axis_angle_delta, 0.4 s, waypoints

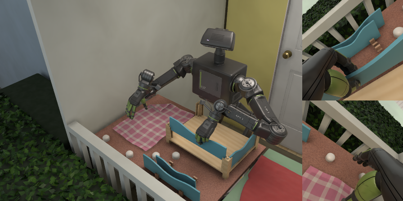R 507 -196 220, 0 0 -100, 100 0 0, 96, tips 15 -12 123, 21 106 124, 4 106 125, -13 107 122, -28 104 102. L 405 183 162, -1 -8 -100, -100 3 0, 4, tips 16 -36 124, 24 -55 125, 6 -54 125, -10 -43 55, -22 -42 51. Base. Camera 1366 900 1281, -54 -61 -58, -72 69 -6

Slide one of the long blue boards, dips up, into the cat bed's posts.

right position: 0.0 0.0 0.0
left position: -0.1 0.1 -4.1; rotation: -0.34 -0.14 -0.93 0.2; gripper: 0.0; thumb: 0.1 -1.5 -0.5; index: -0.2 0.7 -0.3; middle: 0.0 0.6 -0.3; ring: 0.0 0.1 0.1; little: 0.1 0.1 0.1
base: 0.0 0.0 0.0
